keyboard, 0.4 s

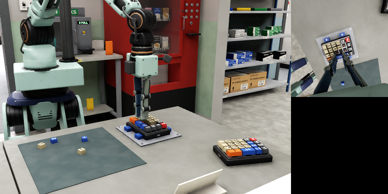R -10 312 893, 0 100 0, 48 0 -87, 22. Camera 385, 0 28 96, 100 0 0

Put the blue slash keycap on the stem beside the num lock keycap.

> a86 r1 s30 e5
